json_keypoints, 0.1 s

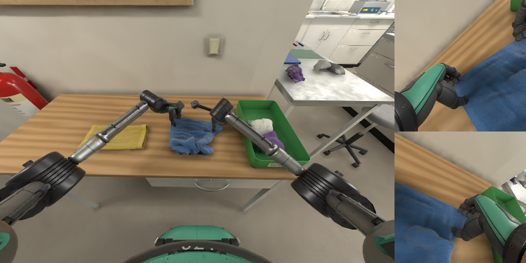R 578 -92 840, 4 7 -100, 93 -36 1, 41, tips 15 19 125, 21 75 126, 4 75 125, -13 75 122, -28 77 109. L 617 107 839, -2 -8 -100, -97 26 0, 42, tips 15 -18 125, 21 -75 125, 4 -75 125, -13 -76 122, -28 -78 109. Base. Head 0 43. Camera 126 0 1317, 66 0 -75, 0 -100 0
{"right": {"points": [573.9, -99.9, 959.9, 550.0, -80.5, 840.0, 606.8, -102.7, 840.6], "thumb": [14.9, 19.1, 124.8], "index": [21.0, 75.2, 125.6], "middle": [3.9, 74.9, 125.1], "ring": [-12.8, 75.0, 122.0], "little": [-27.9, 77.1, 109.2]}, "left": {"points": [620.4, 117.5, 959.0, 587.6, 115.3, 839.6, 647.3, 99.5, 839.4], "thumb": [15.2, -18.4, 124.5], "index": [20.9, -75.3, 125.5], "middle": [3.7, -75.0, 125.2], "ring": [-12.5, -75.5, 121.8], "little": [-27.7, -77.6, 109.0]}, "base": [0.0, 0.0, 0.000], "head": [-0.001, 0.751]}

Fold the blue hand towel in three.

{"right": {"points": [574.1, -99.8, 957.4, 550.4, -80.6, 837.5, 606.9, -102.7, 838.1], "thumb": [14.9, 19.5, 125.0], "index": [20.9, 74.6, 125.5], "middle": [3.9, 75.0, 125.1], "ring": [-12.7, 75.1, 122.0], "little": [-27.8, 76.9, 109.2]}, "left": {"points": [620.7, 117.0, 956.0, 587.7, 114.8, 836.5, 647.5, 99.0, 836.3], "thumb": [14.7, -17.8, 124.5], "index": [21.0, -75.1, 125.5], "middle": [4.7, -75.0, 125.2], "ring": [-12.5, -76.0, 121.7], "little": [-27.7, -77.4, 109.0]}, "base": [0.0, 0.1, 0.000]}
